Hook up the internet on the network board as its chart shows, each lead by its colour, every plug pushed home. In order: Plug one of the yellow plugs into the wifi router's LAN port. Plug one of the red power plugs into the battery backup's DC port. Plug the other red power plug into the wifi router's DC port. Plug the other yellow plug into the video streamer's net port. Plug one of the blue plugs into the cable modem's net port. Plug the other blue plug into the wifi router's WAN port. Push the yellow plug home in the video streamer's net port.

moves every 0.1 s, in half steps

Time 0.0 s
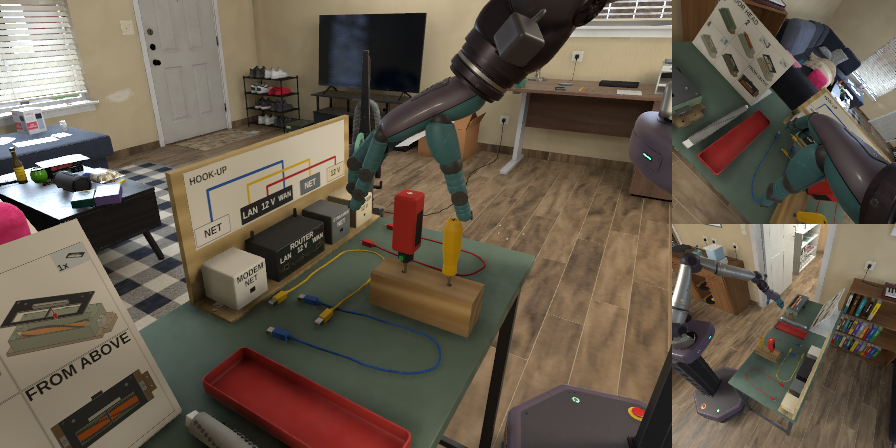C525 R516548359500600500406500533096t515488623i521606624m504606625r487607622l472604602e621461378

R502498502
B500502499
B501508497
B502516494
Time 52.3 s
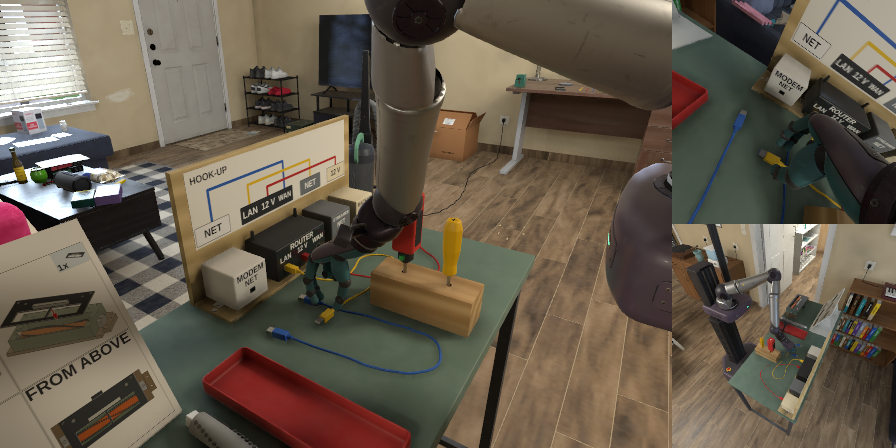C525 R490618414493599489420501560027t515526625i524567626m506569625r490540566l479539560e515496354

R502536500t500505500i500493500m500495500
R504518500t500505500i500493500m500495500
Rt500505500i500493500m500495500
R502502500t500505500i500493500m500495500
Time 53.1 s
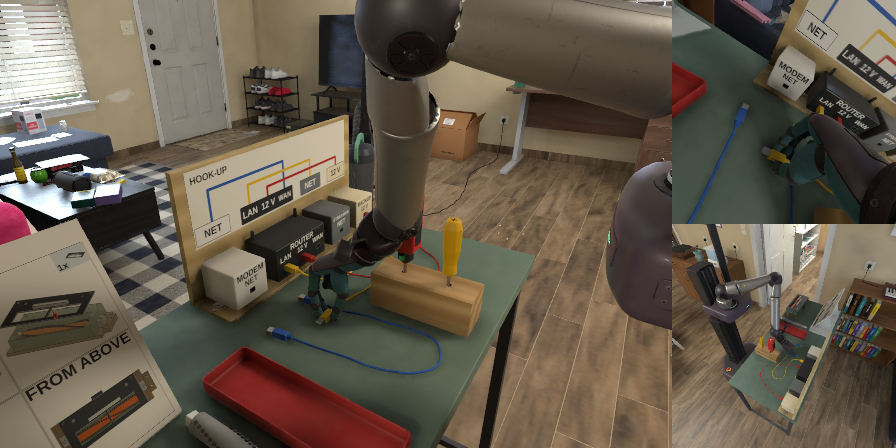C525 R490623414492599490420500560011t514531625i524557626m506558625r490540566l479539560e514502354

Rt501512497i499492498m500499499r500500499l500501499
Rt502519495i498490497m500496498r500500497l501500497
Rt502521493i497488495m500493497
Rr500500497l501500497
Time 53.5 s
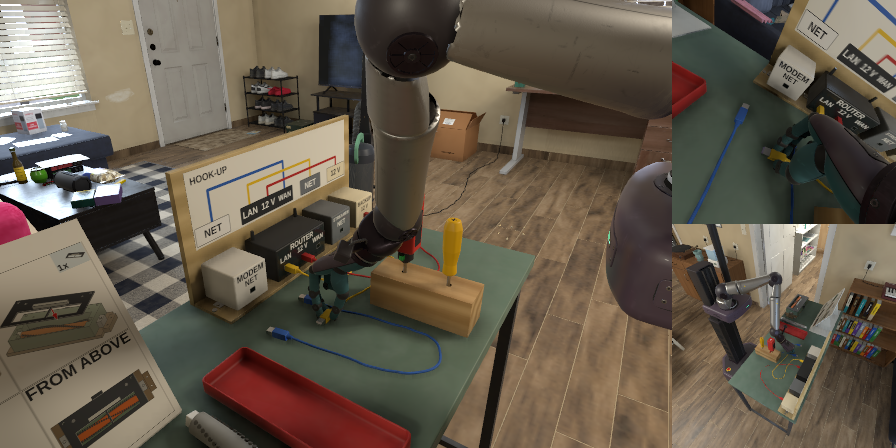C525 R490623414492599490420500560009t514533625i524556626m506558625r490540564l479539558e514502354

Rm499493497r500500497l501500497
hold
R502492500r500500497l500500498
R504480500
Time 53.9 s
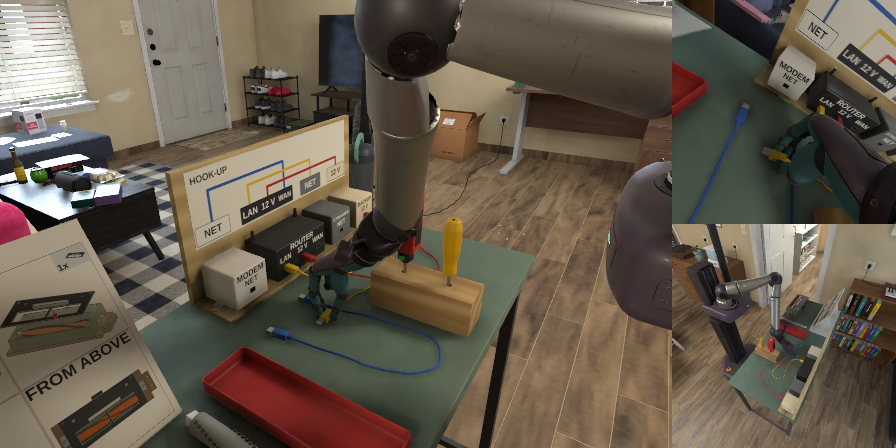C525 R490623414492599490420500560009t514533625i524556626m506558625r491540560l479539554e514502354

R504468506500506500500r500501497l500501498
R509462513500514500500
R514462525500526498500
R519464537502540498500t504519494r499501499l500501499
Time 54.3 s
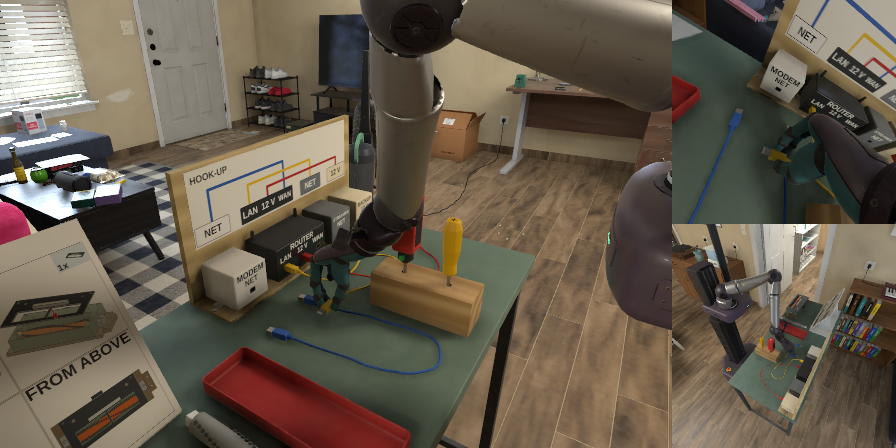C525 R491618416492599490424500565009t513533625i524556626m506558625r491541557l479540552e515496354

R522466546502550498500e510468493
R524470554502558498500
R525476558502562498500r500501499l500501499
R525480558502562498500
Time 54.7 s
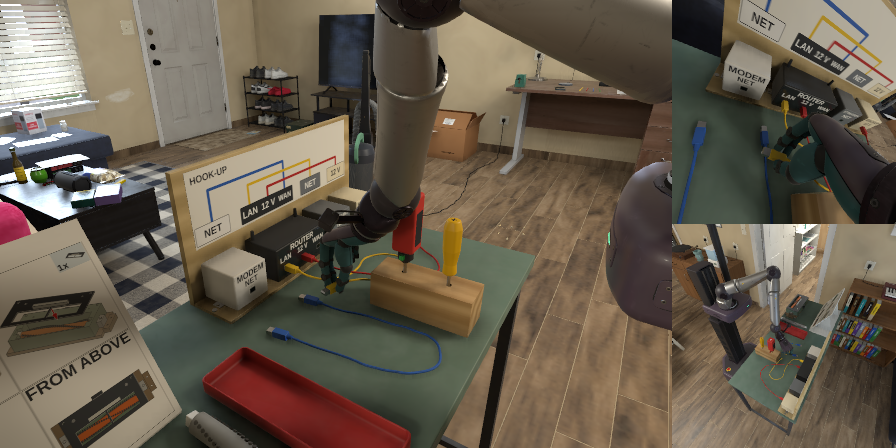C525 R494613424490599494447500585009t514533625i524556626m506558625r490542557l479541551e517491354

R523484558502560498500
R522488556502558498500
R523490558502556498500
R523492558502556498500
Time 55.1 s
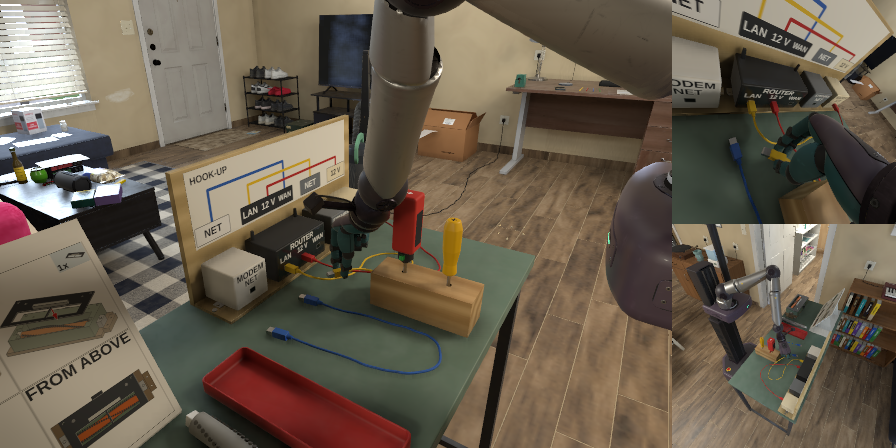C525 R498611434490599498478500597009t514533625i524556626m506558625r490542556l478542551e517489357

R523494558502554498500
R527496560502552498500
R531496562500550498500
R537498561500548500500
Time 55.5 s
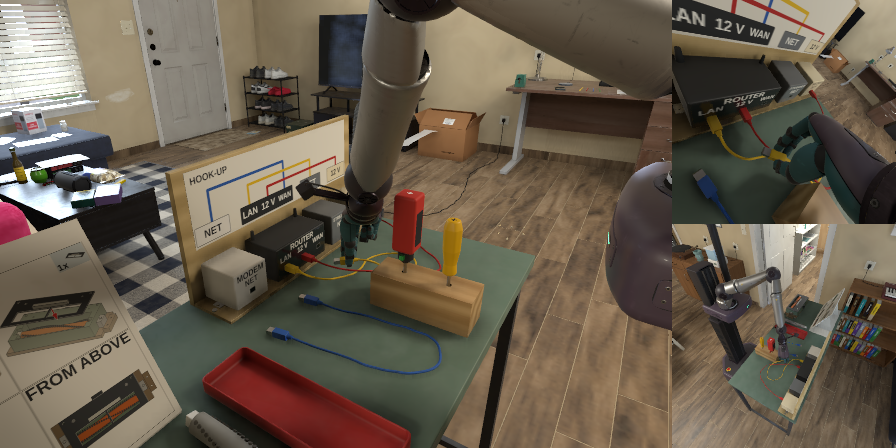C525 R501610443491600501507500600009t514533625i524556626m506558625r490542556l478542551e517490361

R543502563500546500500
R549504562502544502500
R553506564502544502500
R559506566502542502500
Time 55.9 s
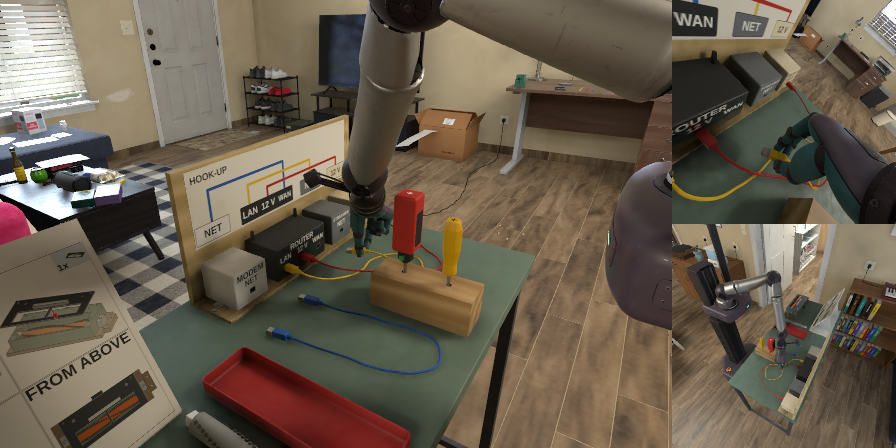C525 R508611454491600504532499595009t514533625i524556626m506558625r490542556l478542551e517493368

R561508565502542504500e504520556
R561508563502540504500
R557508558502536504500
R550508552502532502500
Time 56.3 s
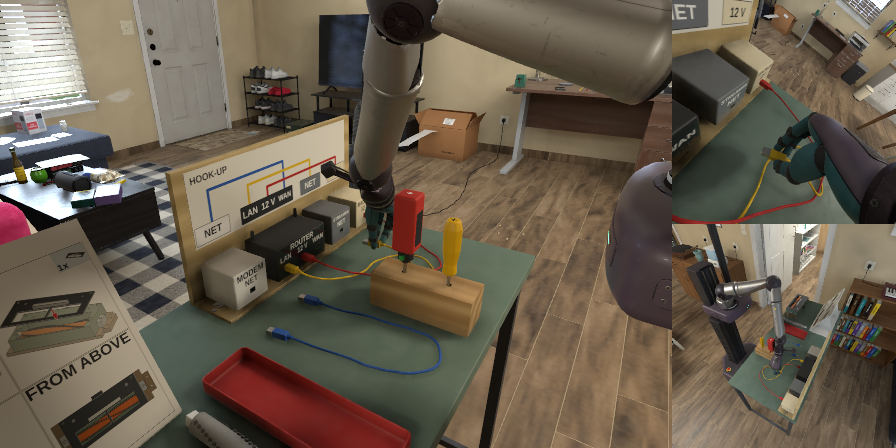C525 R518612464490599507553499585009t514533625i524556626m506558625r490542556l478542551e518496376

R543506543502526502500
R533504532502520502500
R524504520502514500500
R513502511
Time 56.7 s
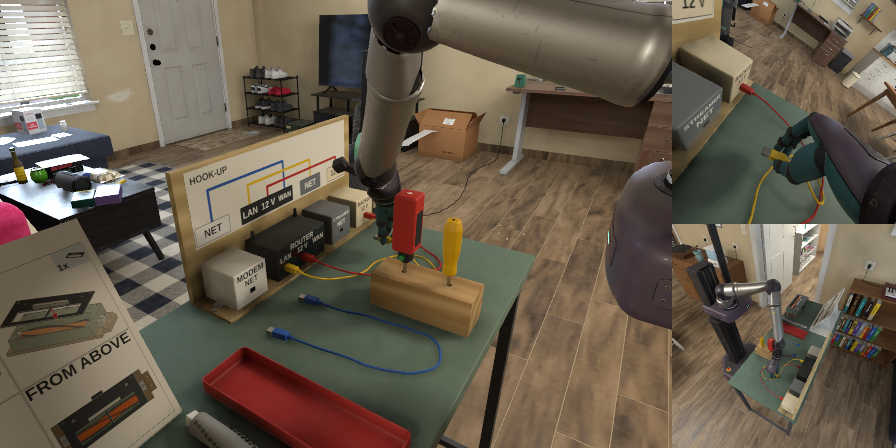C525 R523613470491599509563499578009t514533625i524556626m506558625r490542556l478542551e518499381

hold
hold
hold
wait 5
R487500511500500502500
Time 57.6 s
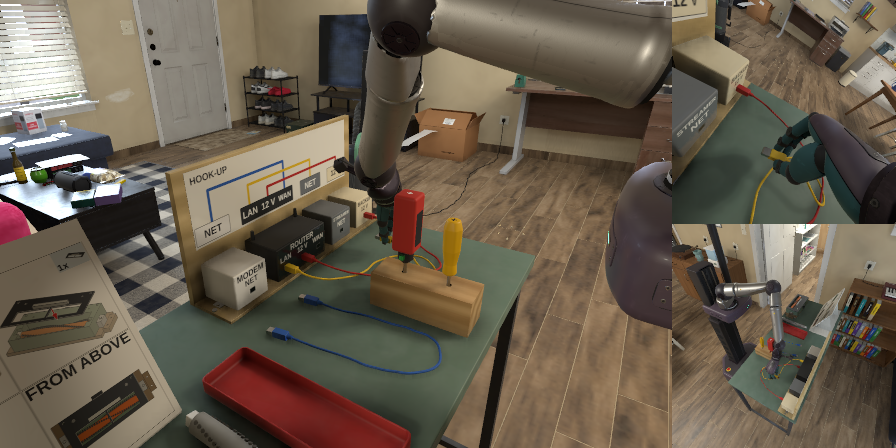C525 R524614471491599510564498577009t514533625i524556626m506558625r490542556l478542551e518500382

R472504522498500502500
R451508536
R439510543498500502500
R437508543
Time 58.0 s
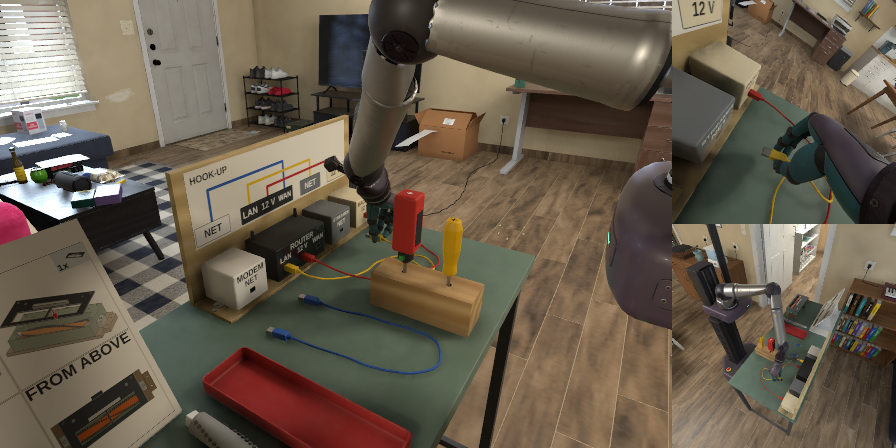C525 R517615475490599509564499576009t514533625i524556626m506558625r490542556l478542551e519503385

R441506539i498489496r500501499
R452502532
R464500525500500502500
R477500516
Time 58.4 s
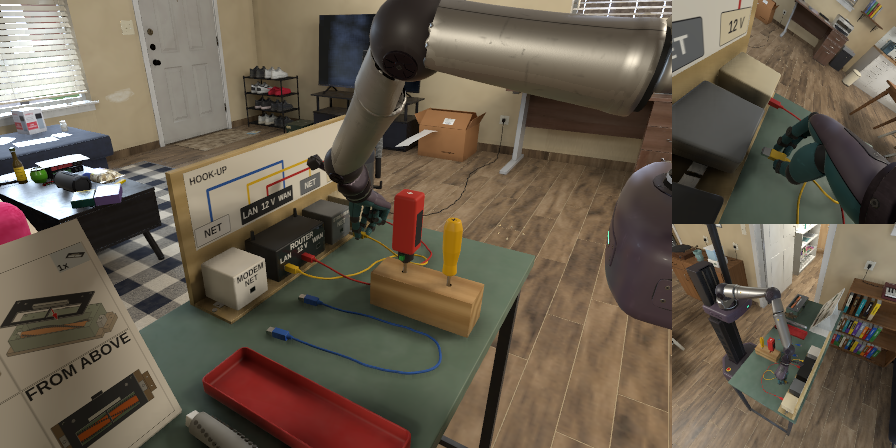C525 R508616481490599509564500576009t514533625i524556626m506558625r490543556l478542551e520507389

hold
hold
hold
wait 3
R496498504
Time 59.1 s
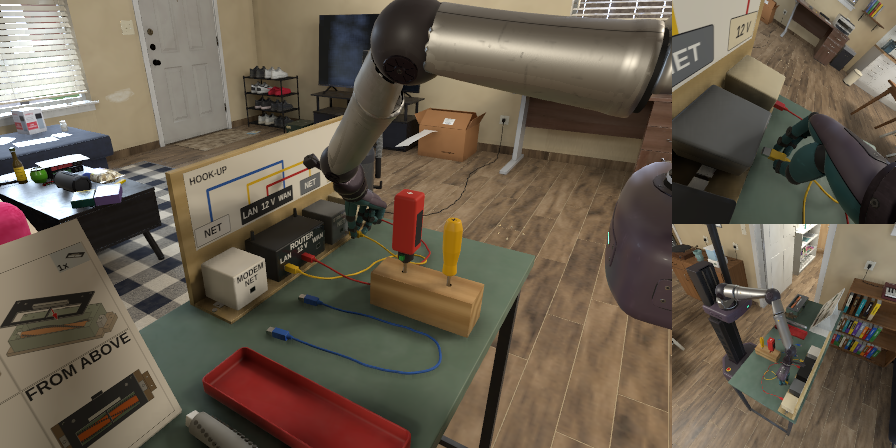C525 R507616482489599509565500576009t514533625i524556626m506558625r490543556l478542551e520508390

R491500509500502498500
R487500511
R487500509
R488498507
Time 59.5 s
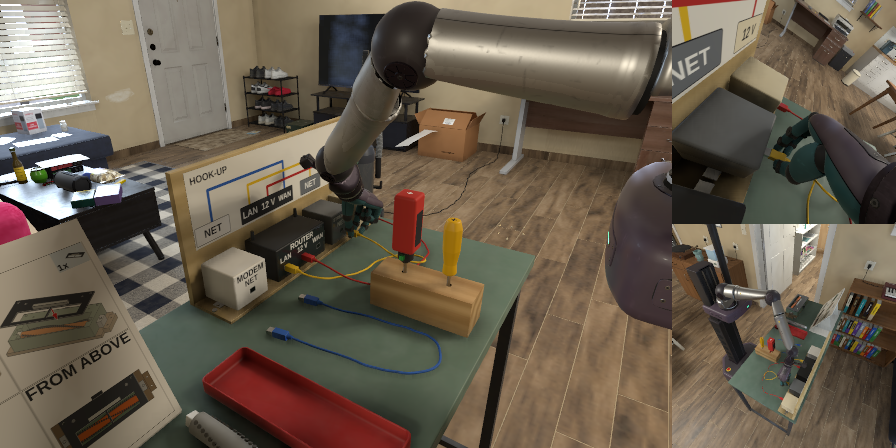C525 R505616483490599509565500576009t514533625i524556626m506558625r490543556l478542551e520510392

R490498507
R492498507
R494498504
R496498502
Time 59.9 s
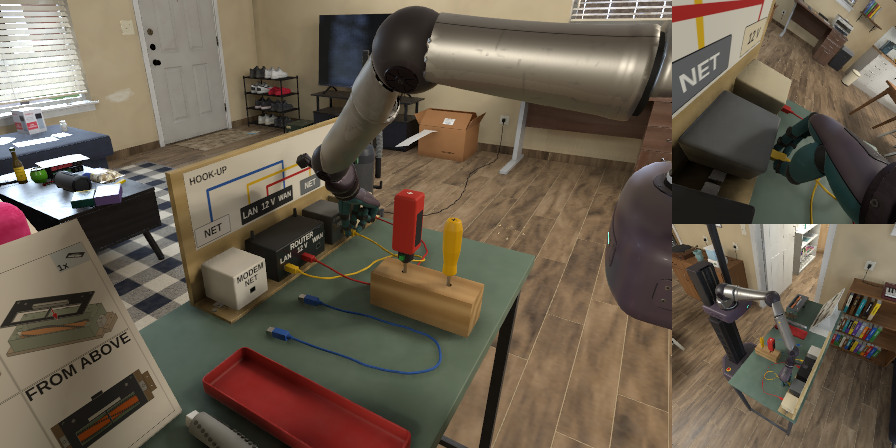C525 R503616484491599509565500576009t514533625i524556626m506558625r490543556l478542551e520511392

hold
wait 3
R492498503t505528489i497485494m499489494r500500501
R488500503t506533485i496482492m499486493
R484500505t507533485r499500500
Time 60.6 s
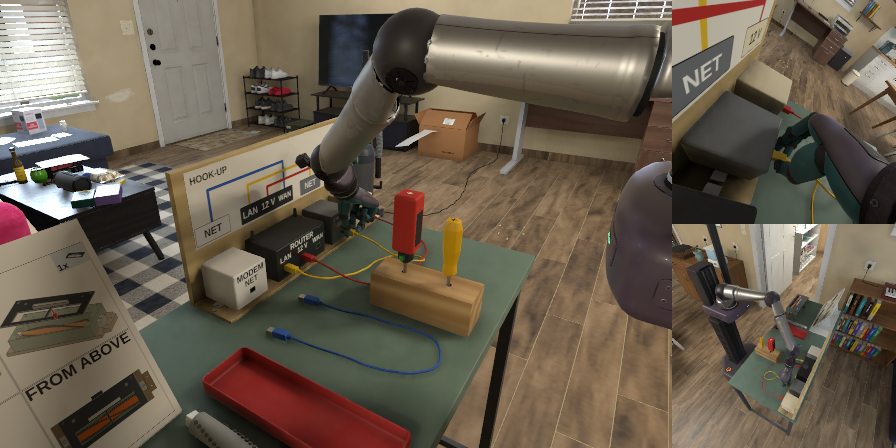C525 R503616485491599509565500576008t513534624i525555626m505558625r490543556l478542551e521512393

R480500506t507533485
R478498504
R474498504
R472498504
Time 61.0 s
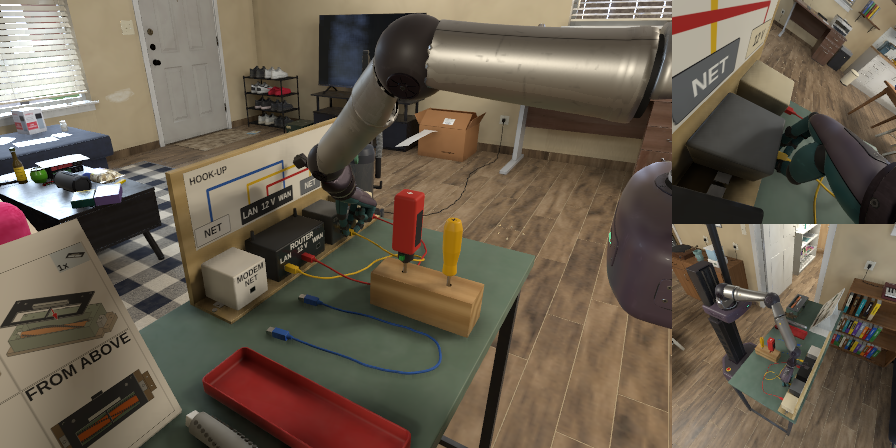C525 R502616486492599508566499575007t512534624i526555626m505558625r489543556l478542551e521514394

R470500504
hold
Rt506533485i493481492
R478498500
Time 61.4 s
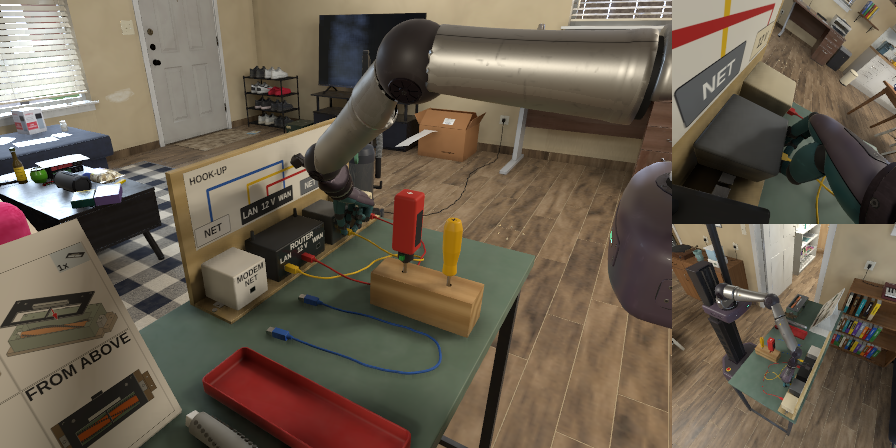C525 R501616486492599509566499575007t511535624i524556626m504559625r489543556l478542551e521515394

hold
Rt510531486i499478490m501484492
R486500497
hold
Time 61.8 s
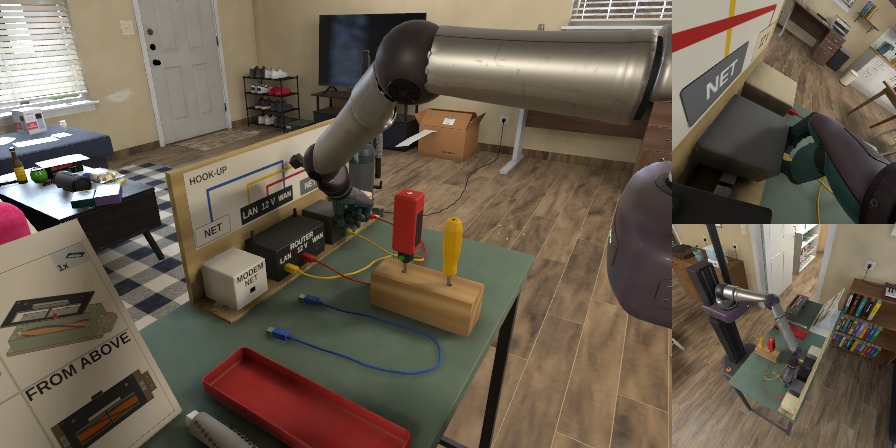C525 R501616486492599508566499575007t512535624i527556626m507559625r489543556l478542551e521515394

Ri493481492
hold
hold
hold
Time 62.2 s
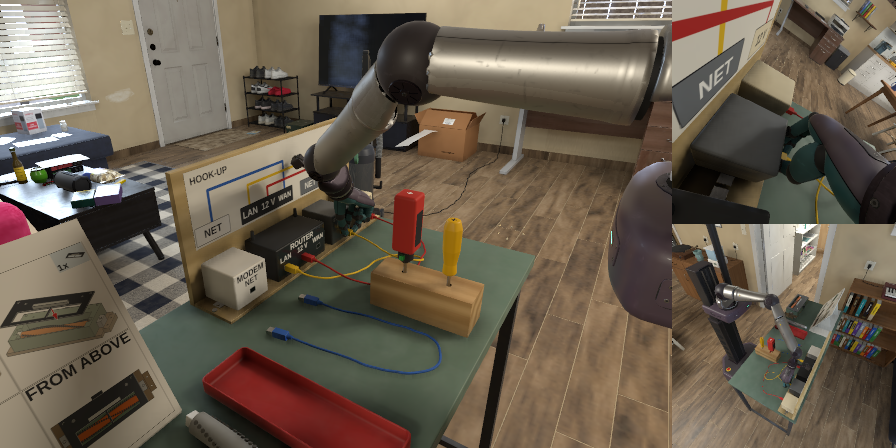C525 R501617486493599508567499574007t512535624i528555626m507559625r489543556l478542551e521516395

R472496498
R472496496
R469496494
hold
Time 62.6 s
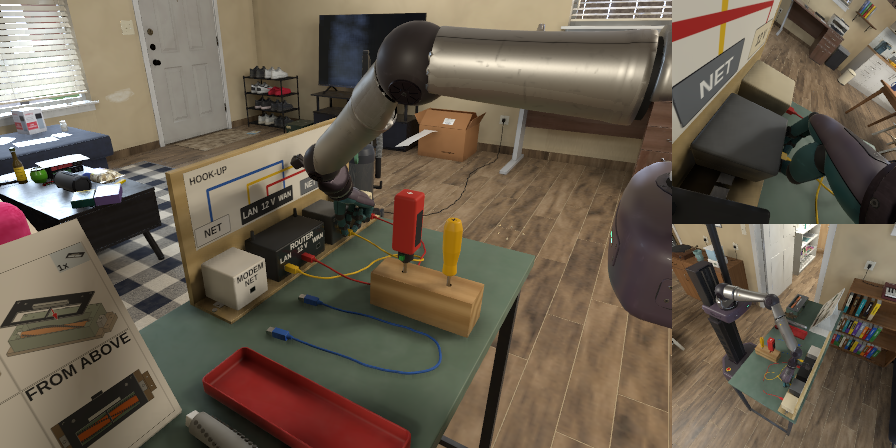C525 R501616486493599508567499574007t512535624i528556626m507559625r489543556l478542551e521515394

hold
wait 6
R468496496
R466496499
hold
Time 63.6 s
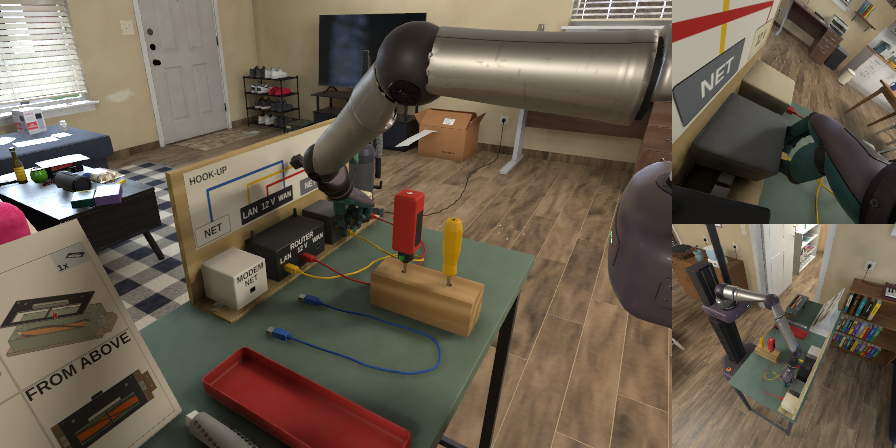C525 R501616486493599508567498574007t512535624i528556627m507559625r489543556l478542551e521516394

hold
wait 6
R486498497t503517494i495490496m499492496
R502498496t500499500i500499500m500499500
R508500495t500498500i501502500m500502500
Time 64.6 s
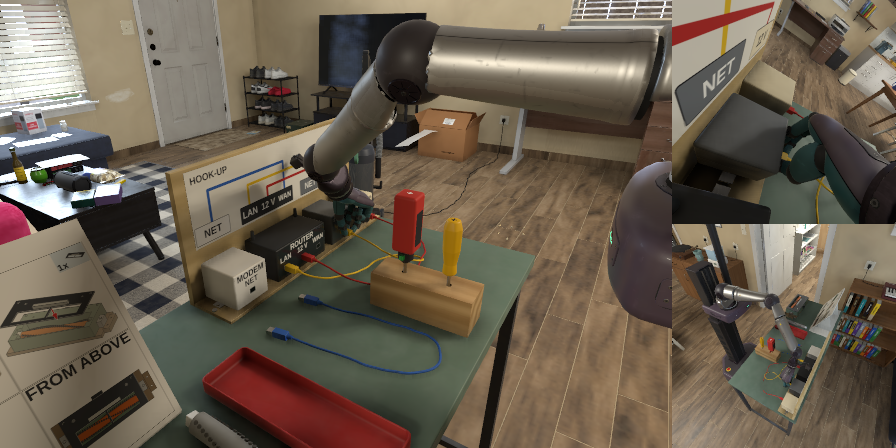C525 R501616486492599509567499575009t512535624i527557627m507560625r489543556l478542551e521515394

R508498495t500496500i501503500m500504500
R508486495t501491500i502513499m500510500r500499502l500499501
R511468491t502485500i498522498m499517499r500500504l501497503
R512446477t502489500i497517498m499510500r500499504l501498505
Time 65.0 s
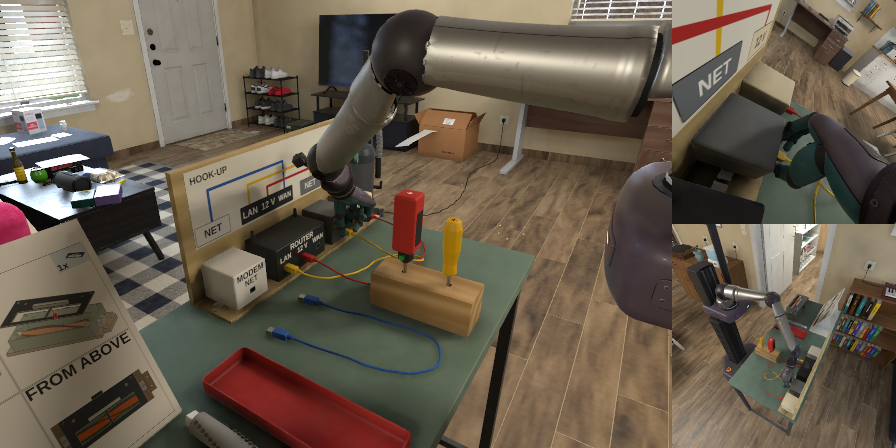C525 R501615485490599509565500576029t513526624i529570626m507570625r490542558l478540552e520511392

R509434459i496506499m499503500r500498506
R492444428500496500500t501499500i497497500r500498505l500500502
R474464400500492500500r500499504l500500502
R463484379502488500500
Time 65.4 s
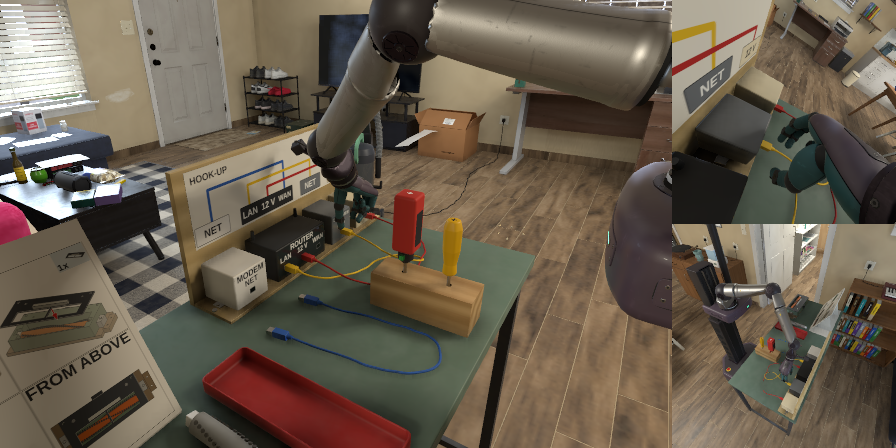C525 R502607478490599509564500577039t514520624i524575625m506574625r490540564l478539556e518501383

R454494371502488502500r500500502l500500502e482468401
R454500369502488502500e486476401
R452500369500486502500l501500502e490480400
R452502367500486502500e494484400
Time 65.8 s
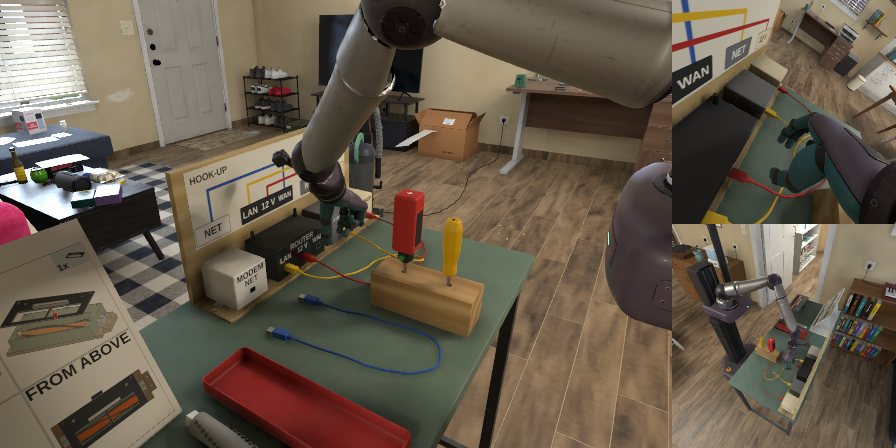C525 R493606454488599509558499581039t515520624i524574625m506573625r490540566l478539558e516496367

R450500367500486502500e496492400
R452502367500486502500e502492402
R452502369500486502500
R452502369500486502500
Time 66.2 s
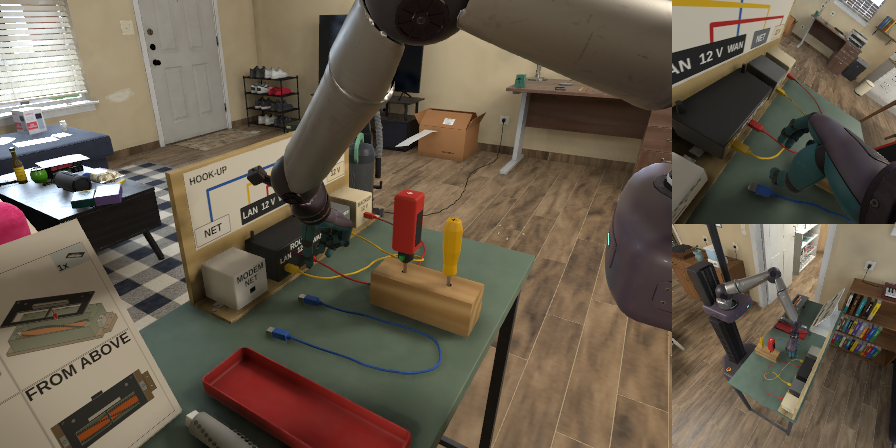C525 R485606433486599509552500586039t515520624i524574625m506573625r490540566l479539559e516495350

R452502371500486502500
R454506377500488502500
R459512389500488502500
R465518406500490502500
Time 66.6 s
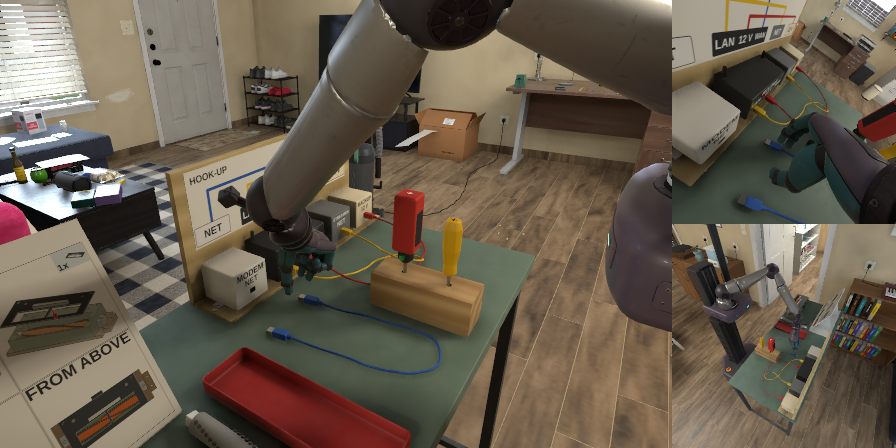C525 R477607413485599508545500589039t515520624i524574625m506573625r490540566l479539559e518495336

R472522422500492500500
R479522441
R485518457
R494512474
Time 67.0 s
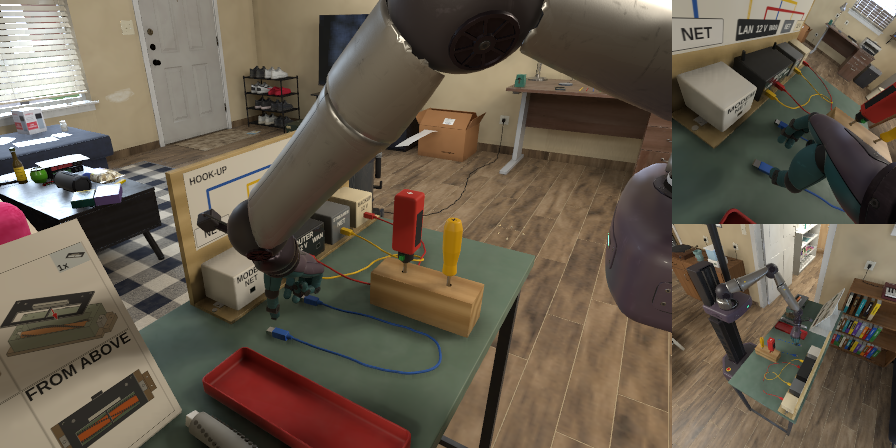C525 R472611402485599508542499591039t515520624i524574625m506573625r490540566l479539559e519499330

hold
hold
hold
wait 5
R500528500498502502500t500505500i500495500m500495500
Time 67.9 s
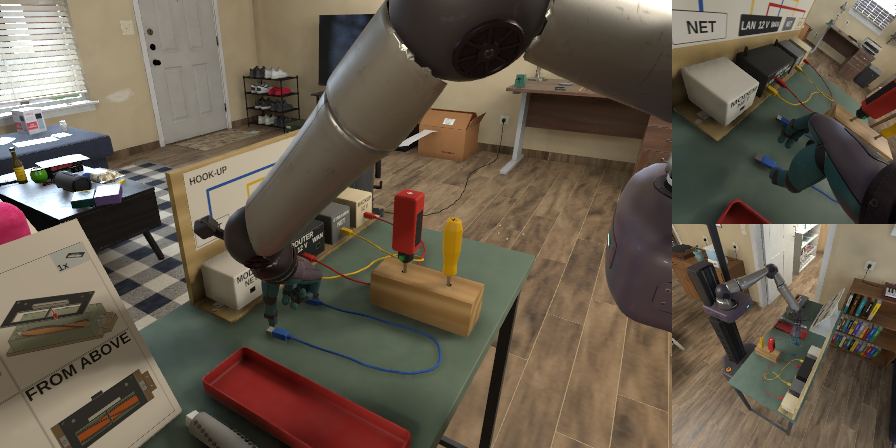C525 R472612400485599508542500591039t515520624i524574625m506573625r490540566l479539559e519499329

R498554500498504502500
R500566502i500495500m500495500
R502558502t500504500i500495500m500495500
R502538500t500504500i500495500m500495500
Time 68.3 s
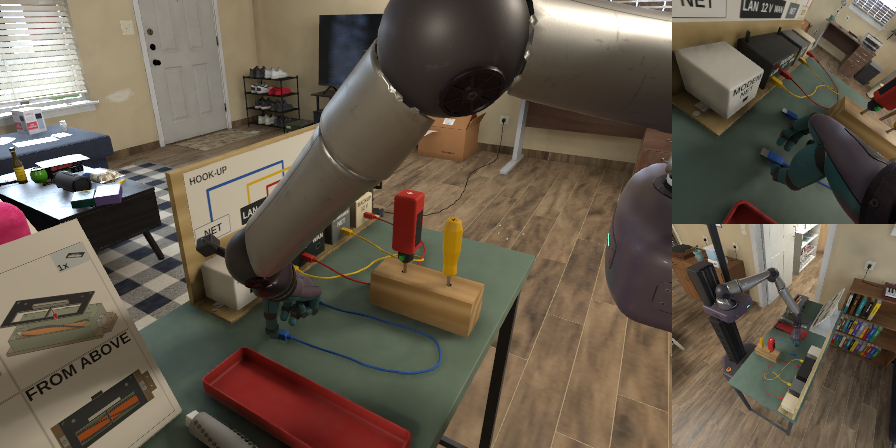C525 R471620400484599507543500590028t515525624i524568625m506567625r490540566l479539559e517506330

Rt500504500i500495500m500495500
Rt500504500i500495500m500495500
Rt500504500i500495500m500495500
Rt500504500i500495500m500495500
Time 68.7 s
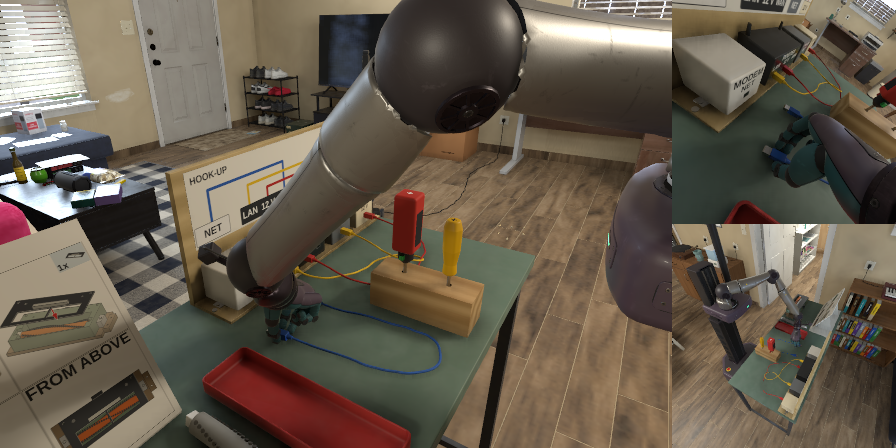C525 R471623400484598507544500590016t515530624i524561625m506561625r490540566l479539559e517508331

Rt500504500i500495500m500495500
Rt500505500i500495500m500495500
Rt500501500i500498500m500499500
Rt500507498i499497499m500498499r500500499
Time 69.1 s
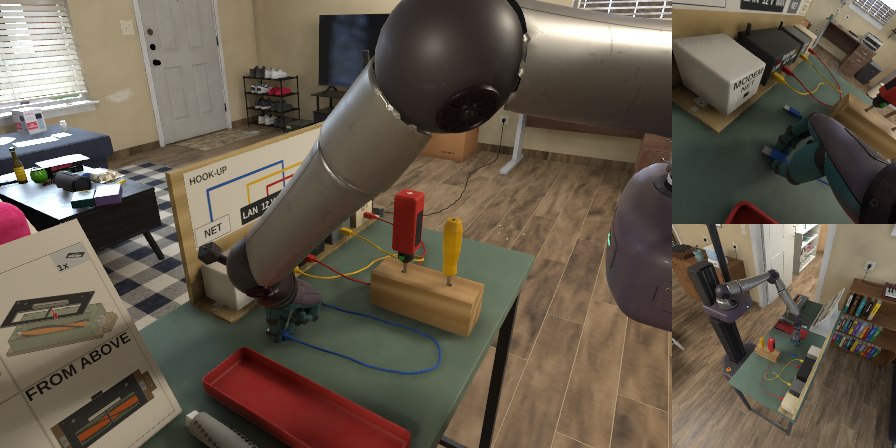C525 R471623400484598507544500590011t515532625i524558626m506558626r490540566l479539559e517508331

Rt501514495i498494497m500495497r500500497l500500498
Rt502518493i498492496m499492496
Rt502517494r500500497l501500497
Ri499491497m499492497r500500497
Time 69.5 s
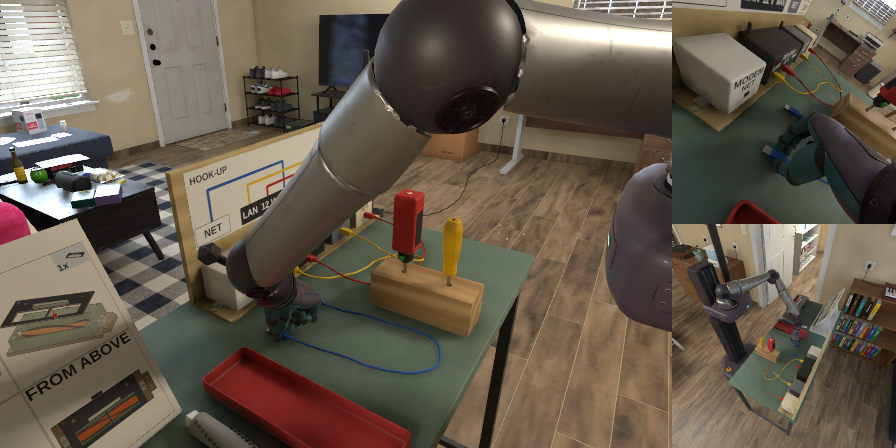C525 R471623400484598507543500590009t515534624i524558625m506558625r490540563l479539557e517509331

Rl501501498
R504492502500502500500r500500497l500500498
R506480502500504500500
R513462507500508502500r500501497l500500498
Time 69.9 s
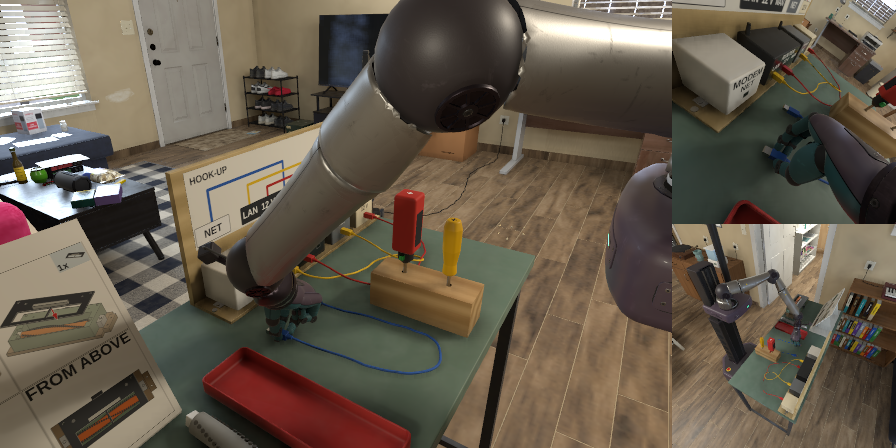C525 R471622400484599507544500590009t515534624i524557625m506558625r490540560l479539554e517508330

R521448516500514502500t501514496i498493498m500493497r500501497l500501498
R532448526500518500500t501512497i498494498m500494497
R541460533500520500500r500501498l500501498
R543476533500518500500
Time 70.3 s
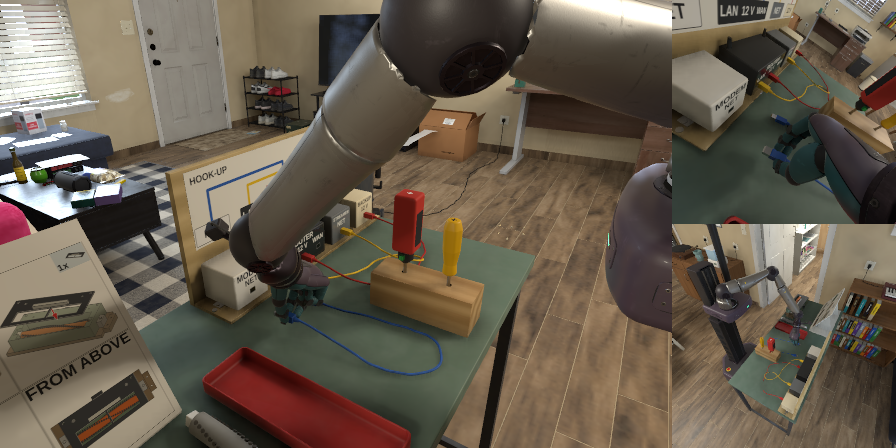C525 R475615404485598509552501586009t515533624i524557625m506557625r490541557l478540552e517502331

R540488529500514500500r500501499l500501499
R530496520
R519498513
Rr500502499
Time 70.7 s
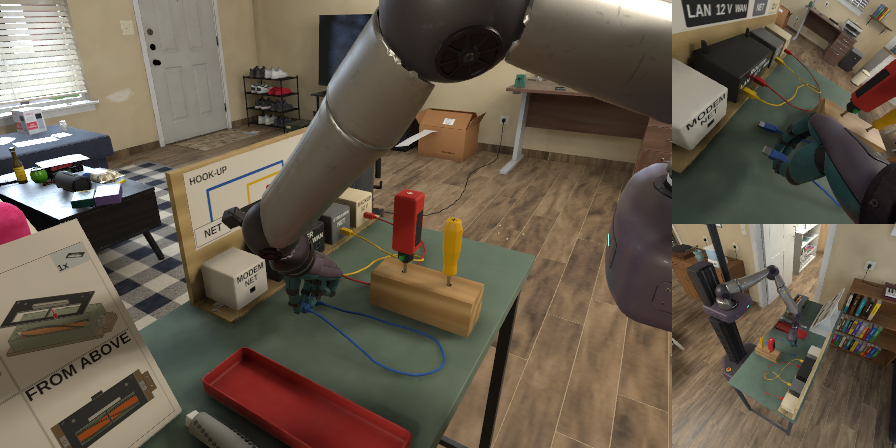C525 R481613407485598509557501582009t515533624i523557625m506557625r490542556l478541551e517500333

hold
hold
hold
R502498500
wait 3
R487502511
